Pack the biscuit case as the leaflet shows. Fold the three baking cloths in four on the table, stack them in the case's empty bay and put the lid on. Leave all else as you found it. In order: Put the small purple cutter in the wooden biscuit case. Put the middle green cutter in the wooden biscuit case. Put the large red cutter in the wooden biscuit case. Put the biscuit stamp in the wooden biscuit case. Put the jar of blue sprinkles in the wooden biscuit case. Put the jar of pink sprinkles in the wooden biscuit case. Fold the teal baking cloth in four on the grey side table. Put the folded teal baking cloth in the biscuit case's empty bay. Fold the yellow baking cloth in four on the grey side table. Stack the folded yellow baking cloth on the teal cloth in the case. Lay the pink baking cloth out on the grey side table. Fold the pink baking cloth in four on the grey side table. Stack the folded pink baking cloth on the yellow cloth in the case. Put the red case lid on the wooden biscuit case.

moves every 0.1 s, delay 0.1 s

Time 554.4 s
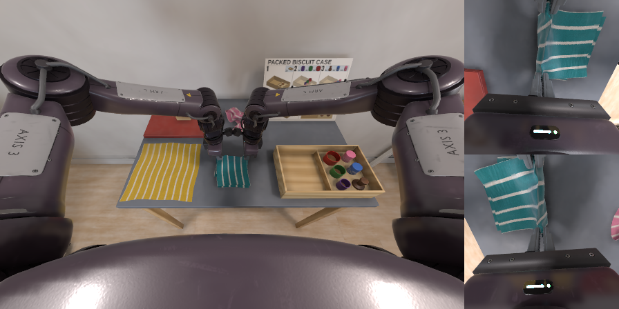C557 R515645343493600500499500600006e576541307 L486645342507600500501500400003e424541308 E500556

R500512513 L500511512
R500510512 L500510511
R500507511e489503503 L500508511
R500506510 L499506510
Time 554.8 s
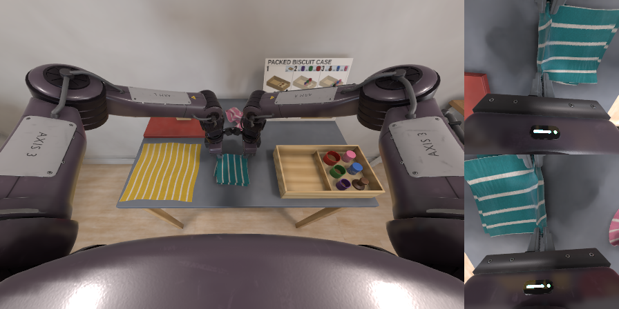C557 R515651349493600500499500600006e572545309 L486651348507600500501500400003e428545309 E500556

R500505509 L499505509
R500505507 L500504508
R501503505 L500503505
R501501503 L500502502
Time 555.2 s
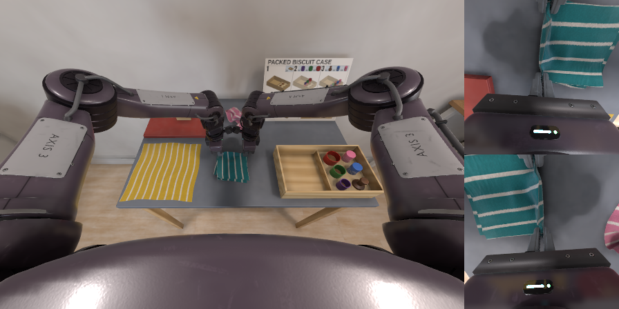C557 R515654353493600500499500600006e568546310 L486653353507600500501500400003e431547309 E500556

hold
hold
hold
R500500499500500500508 L499501500500500500511
hold
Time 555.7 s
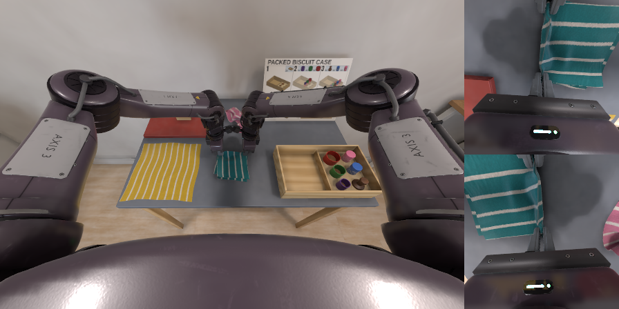C557 R515654354493600500499500600006e568547310 L486654354507600500501500400003e432547310 E500556

hold
hold
hold
hold
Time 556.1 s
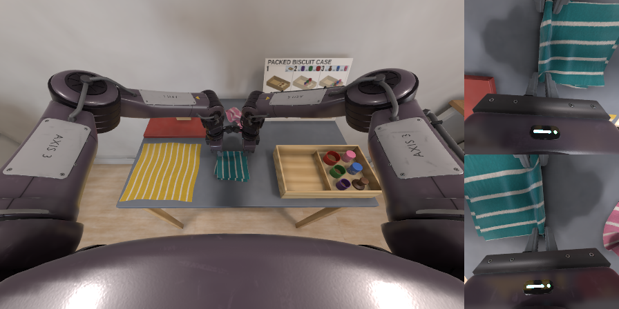C557 R515654354493600500499500600014e568547310 L485654354507600500501500400014e432548310 E500556

hold
hold
hold
hold
hold
hold
hold
hold
R500499499
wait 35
R500499500500500500509 L500499500500500500509
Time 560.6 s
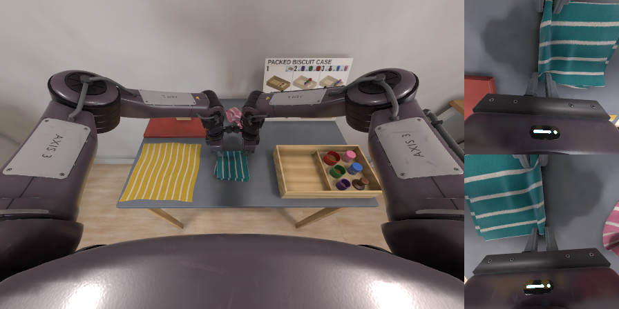C557 R515654354493600500499500600014e568547310 L485654354507600500501500400014e432548310 E500556

R500498502 L500498502
R500498503500500500518 L500498503500500500518
R500498504 L500498503
R500498504500500500517 L500498503501500500514
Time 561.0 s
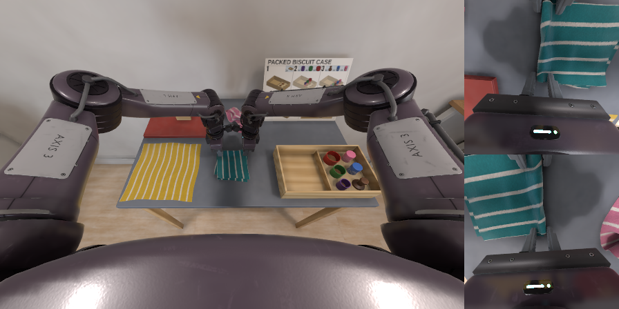C557 R515654356493600500499500600028e567547310 L485654355507600500501500400031e432548310 E500556

R500497504 L500498504
R500497503 L500497504500500500500
R500498503 L500498503
R501496502 L500496501
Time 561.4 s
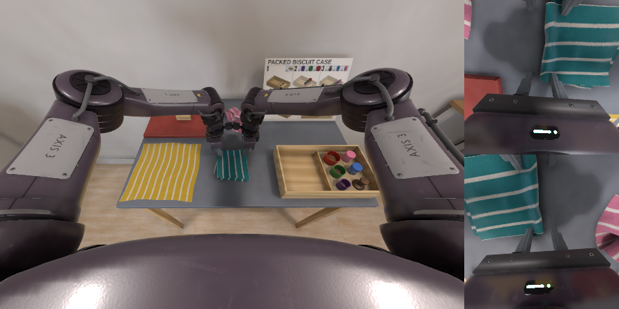C557 R515653358493600500499500600038e566547310 L486653357507600500501500400038e434547310 E500556

R501493500 L499492499
R500489498 L499489499
R500488498 L500488499
R500489499 L500489499
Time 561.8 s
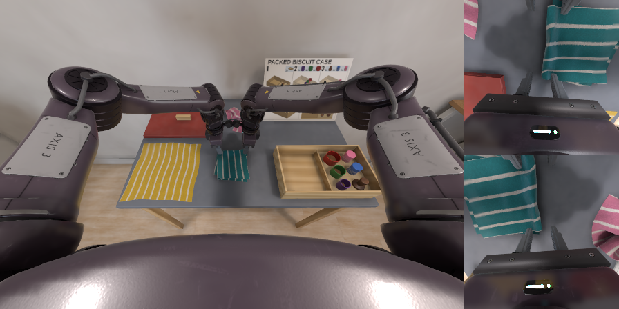C557 R515651358493600500499500600038e566545310 L485650358507600500501500400038e433546310 E500556

R500492499 L500492499
L500496498
R500498499
hold
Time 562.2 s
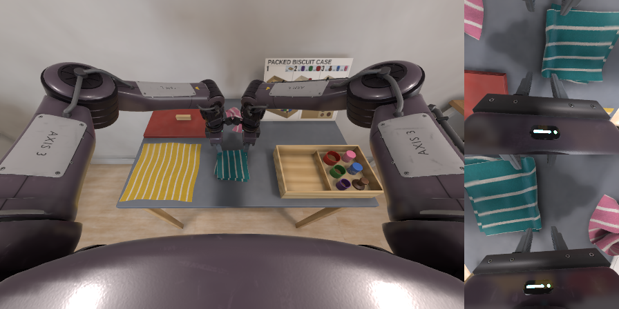C557 R515647358493600500499500600038e566544310 L486647358507600500501500400038e433544309 E500556

hold
R500502498 L499502499
R500505498 L499505499
R501508498 L500508498
R501511498 L500510498
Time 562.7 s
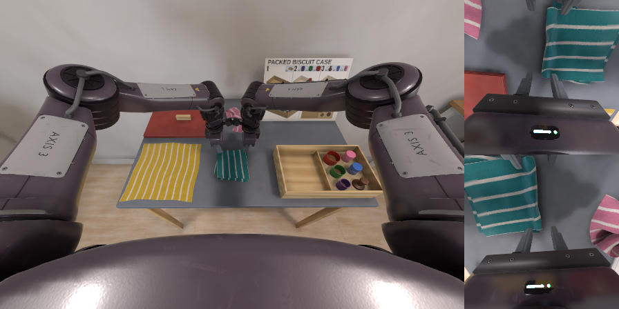C557 R515649358493600500499500600038e566544310 L485649358507600500501500400038e433545310 E500556

R501512498 L500510498
R501510499 L500509499
R501507499 L500507499
R500505498 L500504499
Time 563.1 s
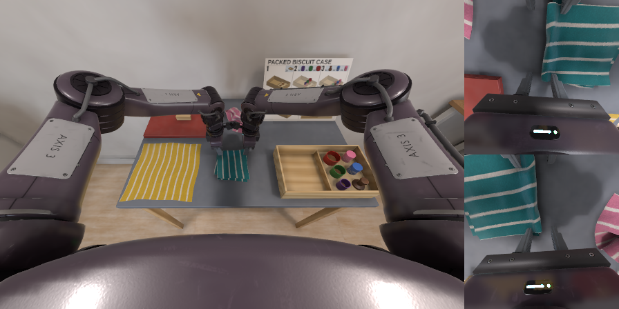C557 R515654358493600500499500600038e566547310 L485653358507600500501500400038e434548310 E500556

hold
L500500498
hold
hold
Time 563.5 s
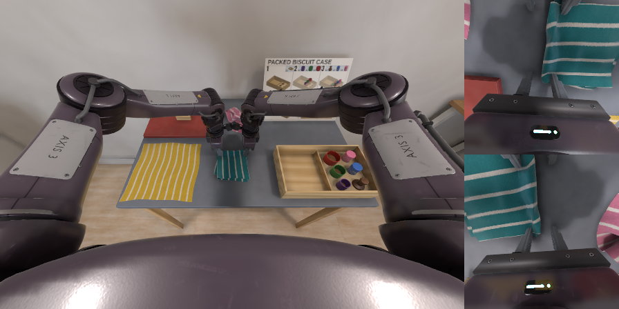C557 R515655358493600500499500600038e565548310 L485654357507600500501500400038e434549310 E500556

R501499499500500500494 L500499499500500500494
hold
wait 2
R500499499501500500497
hold
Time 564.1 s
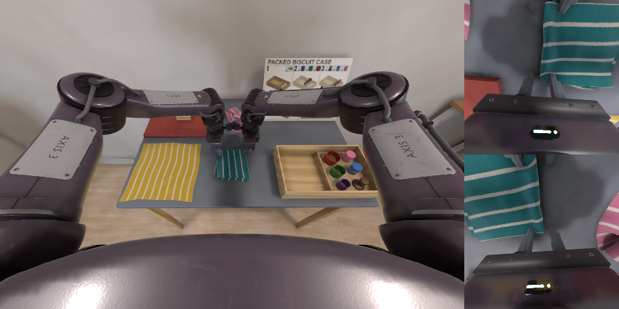C557 R515655358493600500499500600032e565548310 L485654357507600500501500400032e434549310 E500556

R500499498500500500494 L499499499500500500494
R500500497 L499499497
R500500495500500500494 L500499495500500500494
R500499494 L500499495e502498501
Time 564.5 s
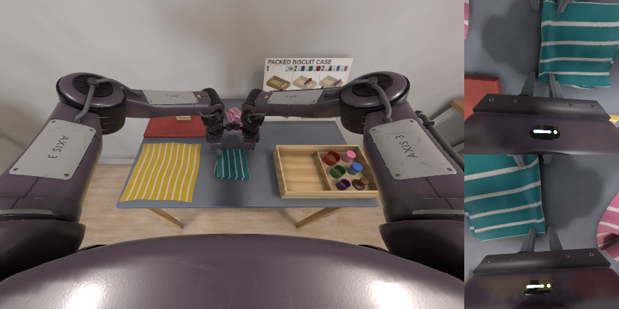C557 R515655357493600500499500600020e566548310 L485654357507600500501500400020e434549310 E500556

R500499495500500500494 L500499495500500500494
R500499495 L500499495
R500499495500500500496 L500500495500500500495
R500499495 L500499495
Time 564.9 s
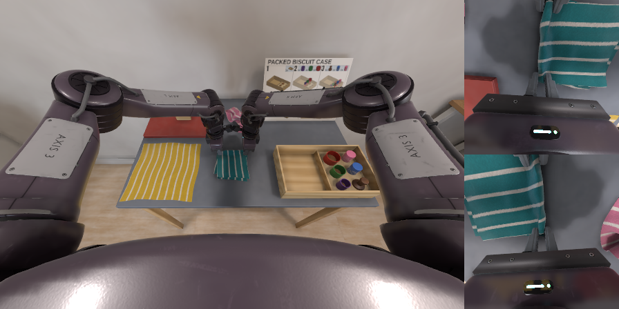C557 R515655356493600500499500600009e567548310 L485654355507600500501500400008e433548310 E500556

R501500495500500500497 L500499494500500500497
R500500495 L500499495
R500499495500500500497 L500500495
hold
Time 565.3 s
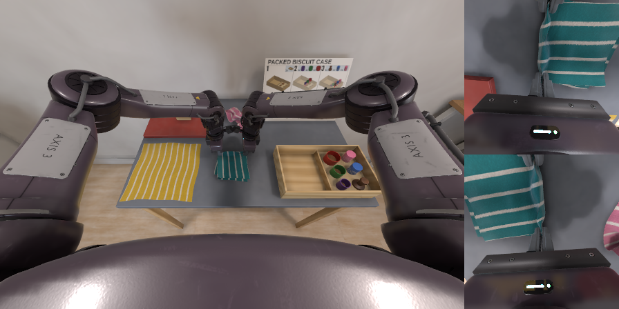C557 R515655354493600500499500600003e568548310 L485654354507600500501500400004e432547310 E500556

L500499498500500500497
R500500499500500500504 L500499499
hold
L500499499501500500504
hold
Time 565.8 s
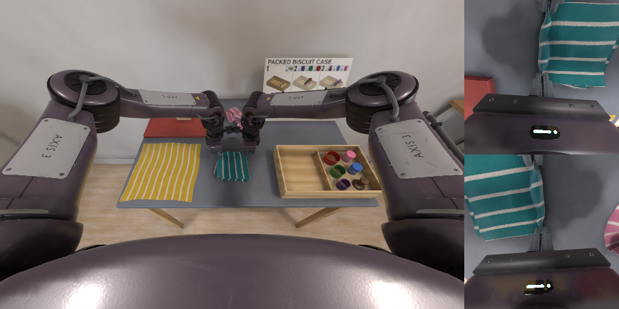C557 R515655354493600500499500600003e568548310 L486654353507600500501500400003e432547310 E500556

R500499499 L499499499500500500500
hold
L500500499
hold
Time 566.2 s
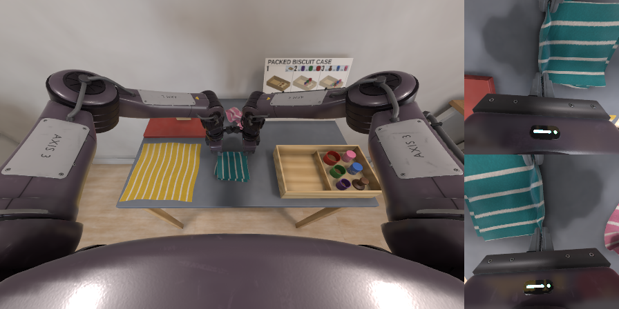C557 R515655354493600500499500600003e568548310 L485654353507600500501500400003e431547309 E500556

hold
hold
R500497498 L500497498
R500494497e497495500 L500494497
R500489496 L499490496
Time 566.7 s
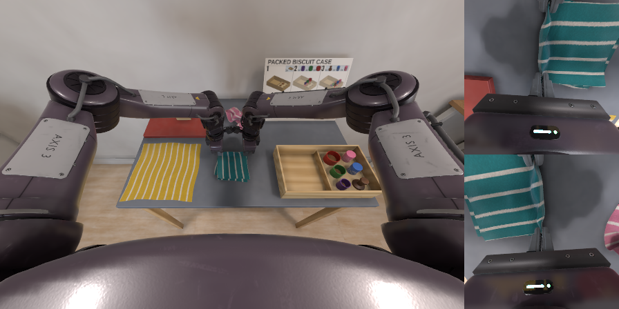C557 R515654354493600500499500600003e569547309 L485654353507600500501500400003e431547309 E500556

R500485494 L499486494
R500483491 L500484491
R500482487 L500483488
R500480484 L500480484
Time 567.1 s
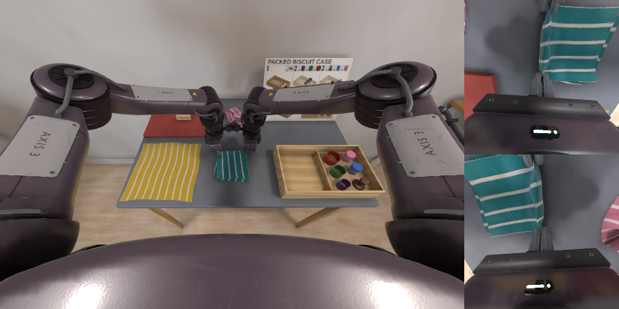C557 R515650352493600500499500600003e571543309 L485649352507600500501500400003e429544309 E500556

R501479482 L499478481
R500478480 L500479480
R500478479 L500479480e493486496
R500479480 L500479480
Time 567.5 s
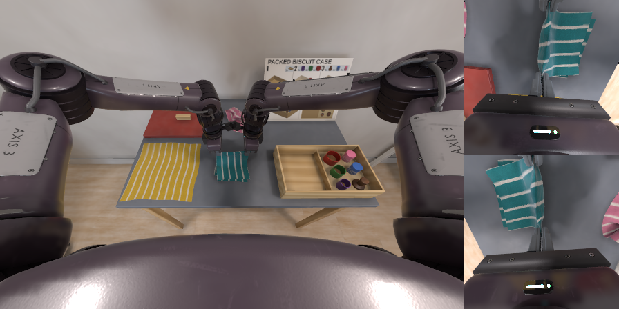C557 R515640344493600500499500600003e577538307 L485640344507600501501501400003e423539307 E500556

R500479480 L501479480
R501479480 L501479480
R501478481e507487494 L501478480
R503478481 L503478480
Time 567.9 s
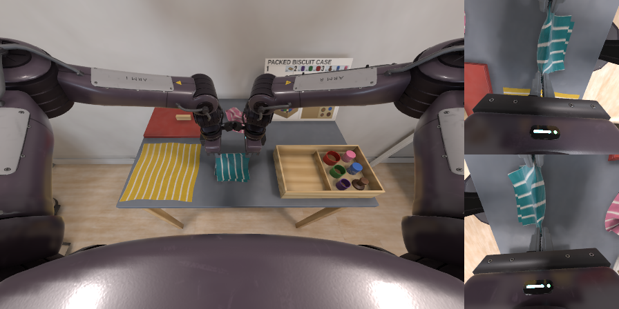C557 R515631336493600500499500600003e582533304 L486631335507600501501500400003e419533305 E500556

R505477481 L505477482
R508476482 L508476483
R511476484 L510475484
R512476485 L511476484
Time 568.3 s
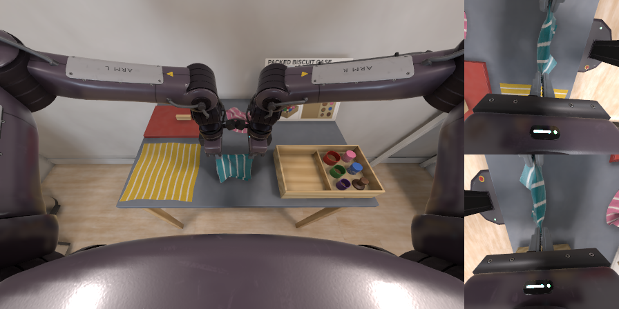C557 R518621328493600500499500600003e587527300 L488620328507600501501500400003e417528303 E500556

R512476485 L513475485e509480496
R513475486e513484485 L514476486e513474494
R515476487e511478482 L515477487e513480496
R517479489e512483482 L517479488
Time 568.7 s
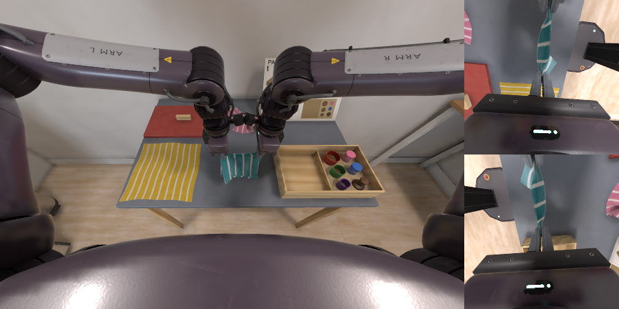C557 R523610322493600500499500600003e594522294 L493610322507600500501500400003e420520301 E500556

R518482491e514491484 L518481491
R519484493e514491483 L519484493e517487498
R519484494e512488481 L519484495e519483495
R518486494e511492483 L518486495e517487496
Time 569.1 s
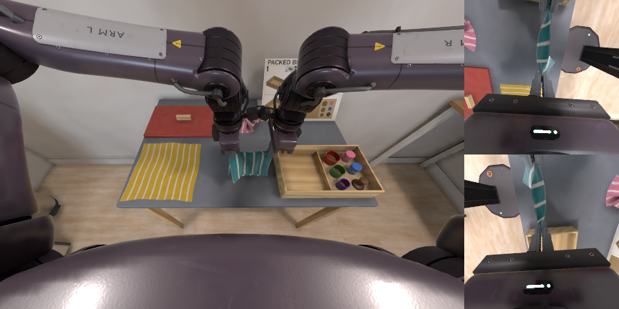C557 R531602319493600500499500600003e601516285 L501602318507600500501500400003e426514300 E500556

R515488495 L515488495
R510491497 L510492496
R505495498 L505495498
R502497499 L501497499
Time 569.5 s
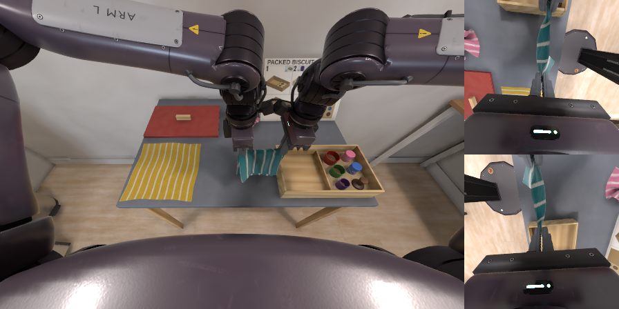C557 R538597317492600500499500600003e605514279 L508597317507600500501500400003e432510299 E500556

hold
hold
hold
hold
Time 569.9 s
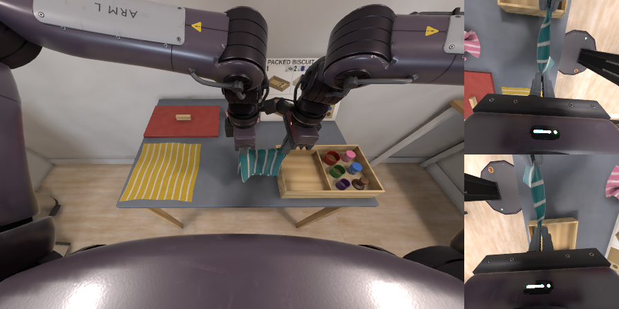C557 R539596317493600500499500600003e606513278 L509596316507600500501500400003e433510299 E500556

hold
R498500499
R497500499
hold
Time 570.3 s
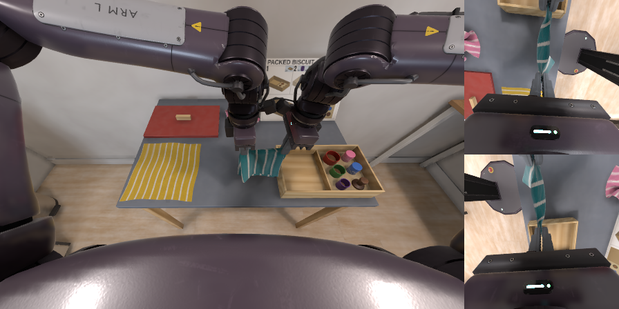C557 R538596317493600500499500600003e606514278 L509596316507600500501500400003e432510299 E500556

hold
hold
hold
hold
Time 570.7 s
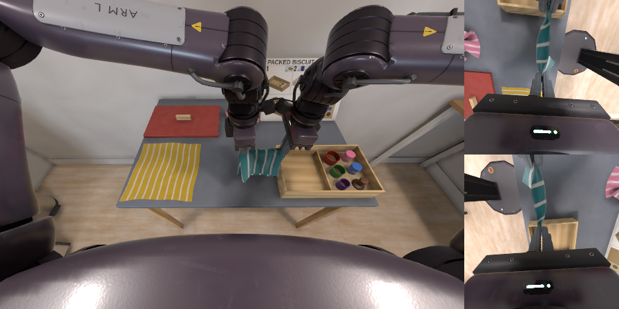C557 R538596317493600500499500600003e606513279 L509596316507600500501500400003e433510299 E500556

hold
hold
B500495500
B500486500
B500474500
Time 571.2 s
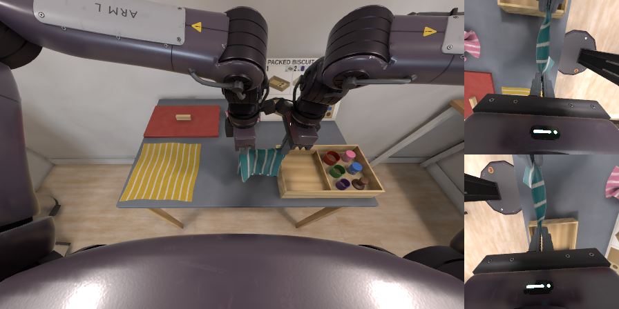C557 R538596317493600500499500600003e606513279 L509596316507600500501500400003e433510299 E500556

B500463500
L506500499 B501454500
B501448500
B501446500
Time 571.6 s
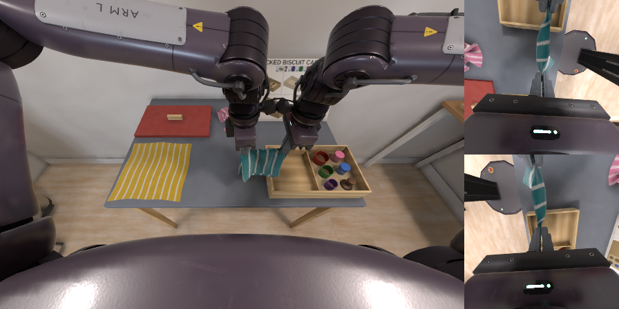C557 R539596317493600500499500600003e607514279 L509596316507600500501500400003e434510299 E500556

B500447501
B500450501
B500455500
B501463500
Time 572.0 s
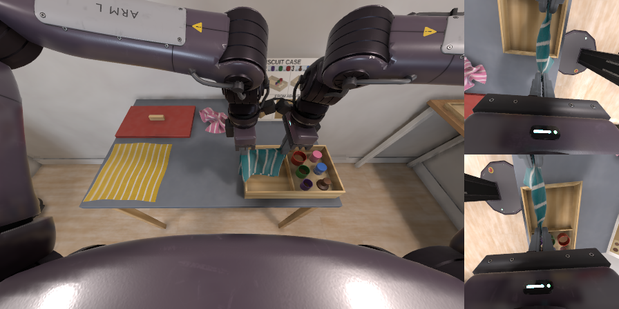C557 R538596317493600500499500600003e605513279 L508596316507600500501500400003e432510299 E500556

B501473500
B500485500
hold
hold
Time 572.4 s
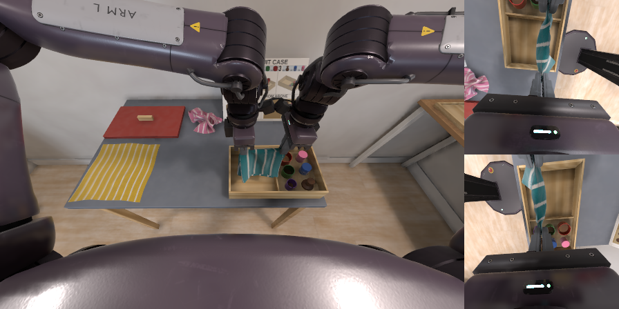C557 R537597317492600500499500600003e603513279 L508596316507600500501500400003e430510298 E500556

hold
hold
hold
hold
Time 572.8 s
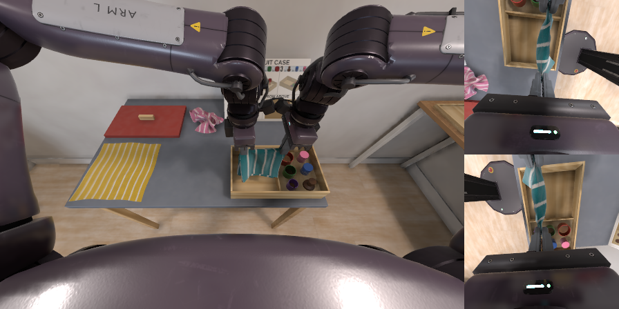C557 R538596317493600500499500600003e607513279 L509596317507600500501500400003e434510299 E500556

hold
hold
hold
hold
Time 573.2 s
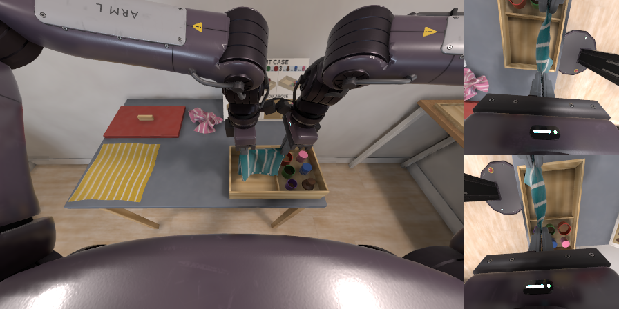C557 R538596317493600500499500600003e605513279 L509596316507600500501500400003e432510299 E500556

hold
hold
R500502499 L500502499
R499506499 L499506499
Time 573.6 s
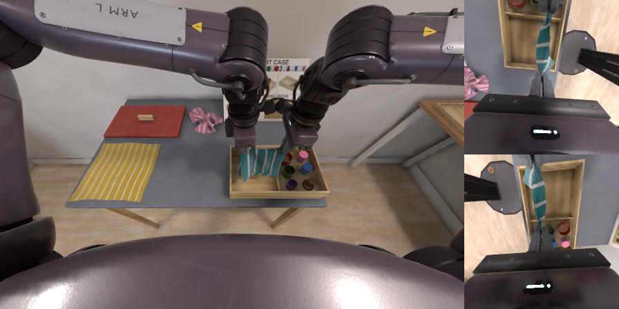C557 R538596317493600500499500600003e606513279 L509596316507600500501500400003e433510299 E500556

R498511499 L498511499
R498515499 L498515499
R499517499 L498518499
R499518498 L498519499
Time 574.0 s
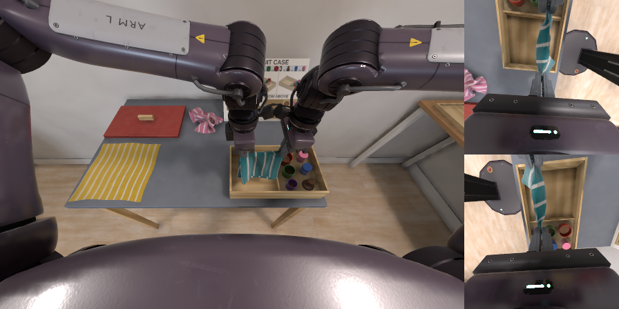C557 R538601317493600500499500600003e606515280 L509601317507600500501500400003e433512300 E500556

R499517496 L498517497
R499515495 L498516496
R499514495 L499515495
R499514494 L499514493
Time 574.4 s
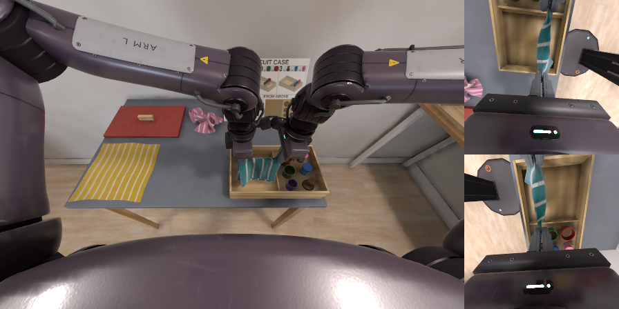C557 R538609316493600500499500600003e606519282 L508609316507600500501500400003e433517302 E500556

R499513493e498503504 L499513493
R499513493 L499513494
R499513495 L499514495
R499514497 L499514497e503507503
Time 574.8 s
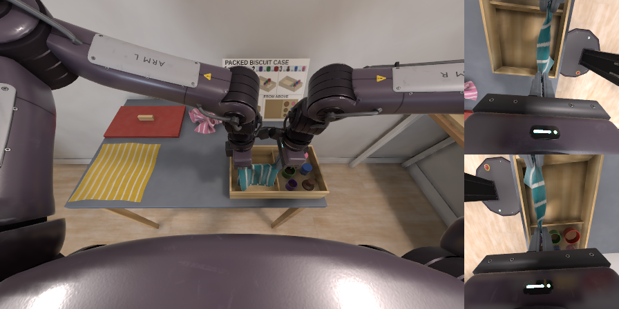C557 R538615314493600500499500600003e606521284 L508615314507600500501500400003e434520304 E500556

R499514500 L499513500e503505502
R499513504 L499513503e503506503
R499512506 L499513506
R499512508 L499512509
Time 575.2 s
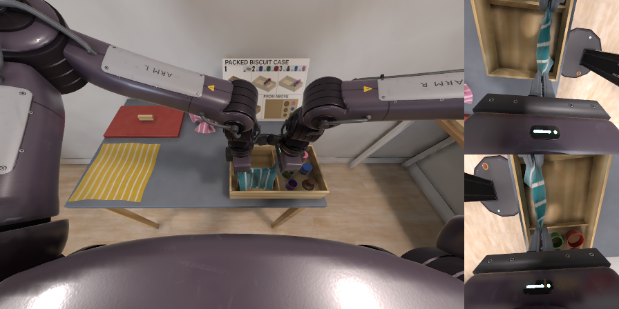C557 R538622314493600500499500600003e605524286 L508622314507600500501500400003e435523306 E500556

R499511510 L498511510
R499510512 L499510512
R499510512 L499510512
R500510512 L499511512
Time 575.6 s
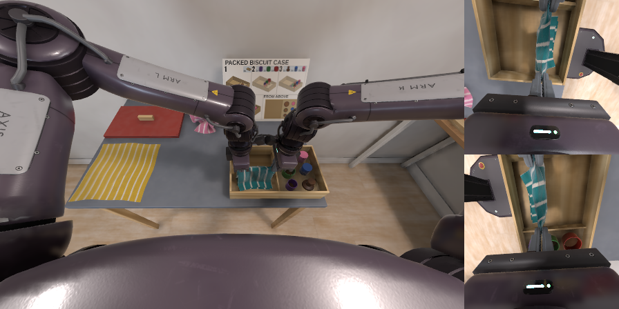C557 R538627318493600500499500600003e603526289 L508627318507600500501500400003e437526307 E500556

R500510512 L499510512
R499510512 L499510512
R498510512 L499511512
R499511511e490502508 L499511512
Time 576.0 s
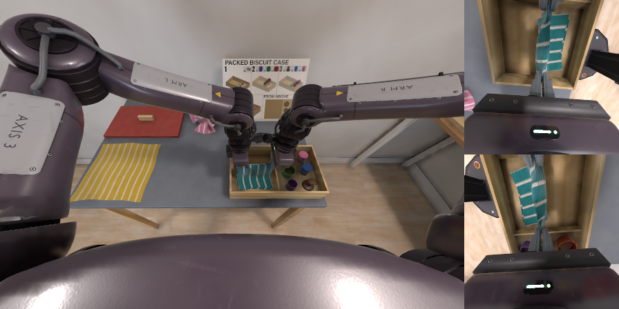C557 R538632325493600500499500600003e600529292 L508632324507600500501500400003e438529308 E500556

R499512511e490502508 L499511511
R499511511e491506508 L499512510
R499511511e492509508 L499512511
R499512511 L499512511
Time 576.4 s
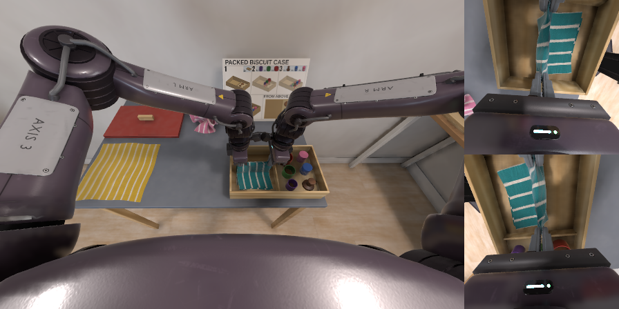C557 R538637330493600500499500600003e597530295 L508637330507600500501500400003e441532309 E500556

R499512510 L499511511
R500512510 L499511511e508505501
R499511511 L499512510e509506501
R499511511e491512508 L499511510
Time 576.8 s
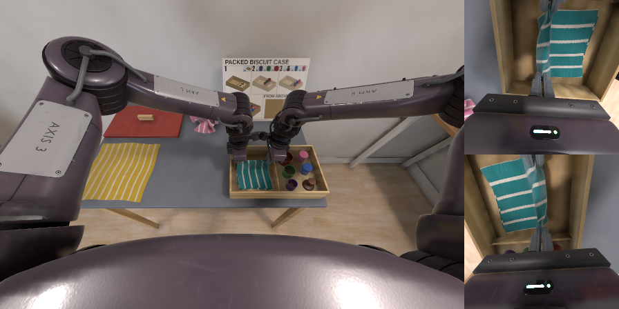C557 R538643335493600500499500600003e594533298 L508643335507600500501500400003e443535309 E500556

R500510510e493514507 L499510509
R500509508e496514505 L499509509
R499508507 L499508507
R499507506 L499507506
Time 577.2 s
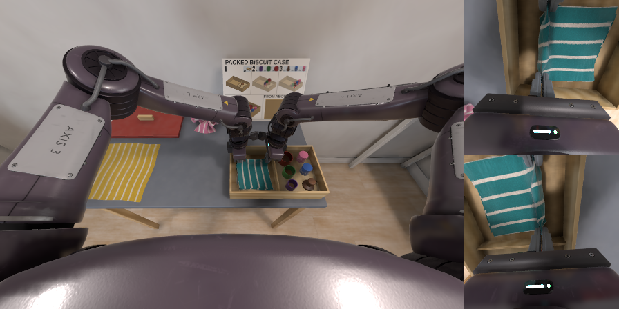C557 R538648340493600500499500600003e592539300 L508648340507600500501500400003e446539310 E500556

R499505506 L499506506
R499505505 L499505505
R499503503 L499503503
R499501501 L499501501
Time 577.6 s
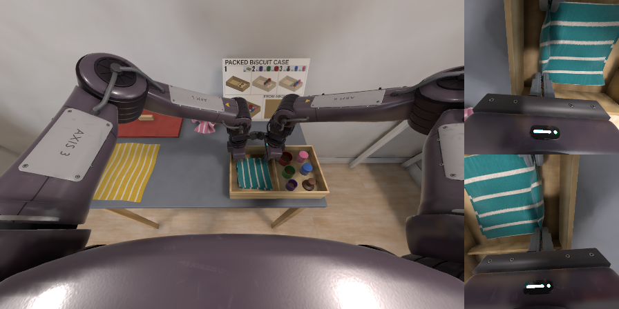C557 R538651343493600500499500600003e590541302 L508651343507600500501500400003e448541310 E500556

L499500500
hold
hold
hold
R500500498500500499517 L499499497500500500517
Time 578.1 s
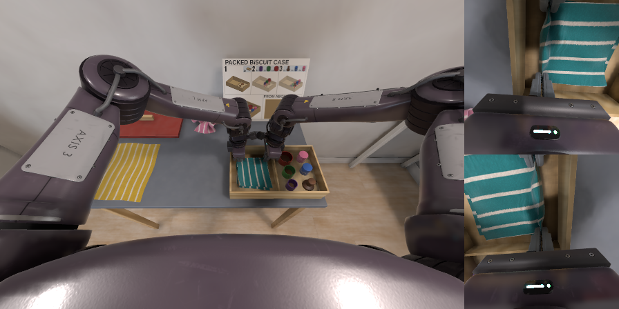C557 R538652344493600500499500600003e590541302 L508652344507600500501500400003e448542310 E500556

R500500496 L499499496
R499499496500500500500
hold
hold
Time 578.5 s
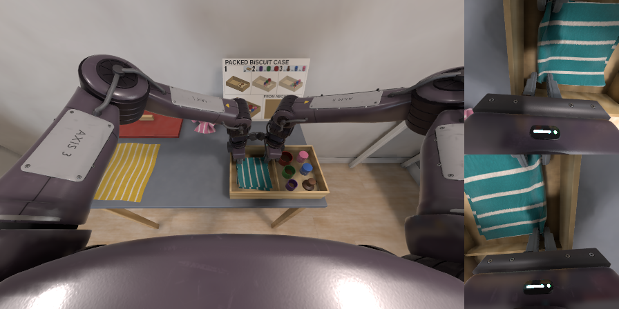C557 R538652343493600500499500600018e590541302 L508652343507600500501500400020e448542310 E500556

hold
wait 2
R499497499 L499497498
R499494499 L499495498
R499490498 L499490498
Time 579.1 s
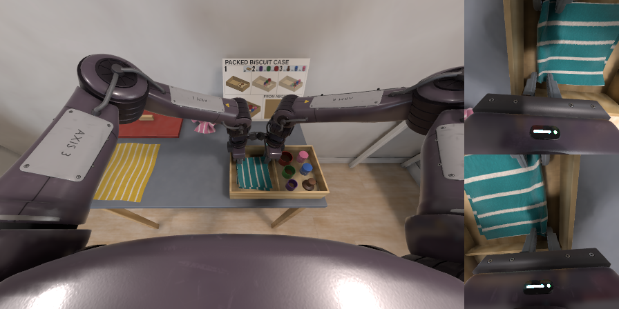C557 R538651343493600500499500600020e590541302 L508651343507600500501500400020e448541310 E500556

R499487498 L499487498
R499484499 L499485498
R499483498 L499484498
R499480498 L499480499
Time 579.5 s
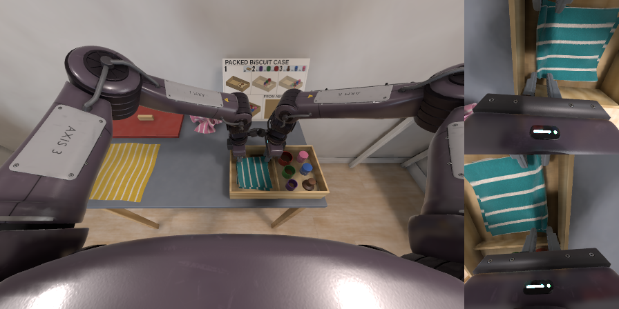C557 R538645343493600500499500600020e591539301 L508646342507600500501500400020e446539310 E500556

R499477498 L499476498
R499474499 L499473498
R497473499500500500516e499486497 L496474498500500500516
R492477498 L485478498
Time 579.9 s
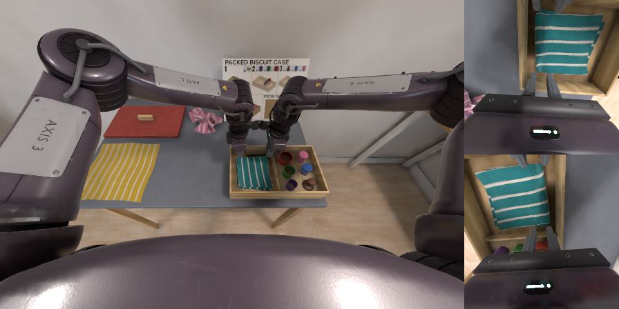C557 R537635343493600500499500600020e593534299 L508635342507600500501500400020e444533309 E500556

R487483497500500499500 L471483498e477485495
R482489497 L460489497
R479493497 L455493496500500501500
R480495496500500499500 L454495496
